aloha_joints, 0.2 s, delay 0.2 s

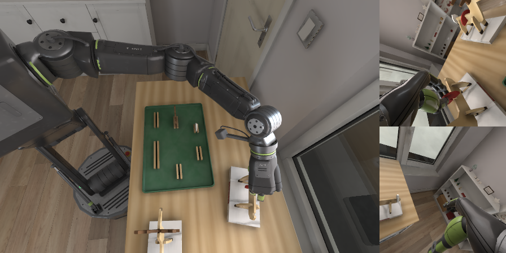R joints 88 28 -63 91 -124 95 -127, 578 -115 320, 0 0 -100, 100 0 0, 96, tips 15 -12 123, 21 106 124, 4 106 125, -13 107 122, -28 104 102. L joints 76 57 -68 60 98 -57 -62, 630 441 181, 28 22 -94, -63 78 -1, 1, tips 15 -38 124, 24 -55 125, 6 -55 125, -10 -43 56, -22 -42 51. Torso joints 452. Base. Camera 560 214 720, -35 33 -88, 65 76 3
[1.327, 0.995, -1.195, 1.051, 1.713, -0.989, -1.077, 0.02, 0.015, -0.038, 0.124, 0.024, -0.055, 0.125, 0.006, -0.055, 0.125, -0.010, -0.043, 0.056, -0.022, -0.042, 0.051, 1.534, 0.496, -1.099, 1.589, -2.161, 1.666, -2.221, 1.00, 0.015, -0.012, 0.123, 0.021, 0.106, 0.124, 0.004, 0.106, 0.125, -0.013, 0.107, 0.122, -0.028, 0.104, 0.102, 0.452, 0.000, 0.000, 0.000]

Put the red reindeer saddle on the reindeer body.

[1.290, 0.988, -1.189, 1.041, 1.719, -0.962, -1.102, 0.00, 0.016, -0.049, 0.120, 0.023, -0.049, 0.124, 0.006, -0.050, 0.123, -0.010, -0.043, 0.056, -0.021, -0.041, 0.052, 1.534, 0.495, -1.099, 1.589, -2.161, 1.666, -2.221, 1.00, 0.015, -0.012, 0.123, 0.021, 0.106, 0.124, 0.004, 0.106, 0.125, -0.013, 0.107, 0.122, -0.028, 0.104, 0.102, 0.452, 0.000, 0.000, 0.000]
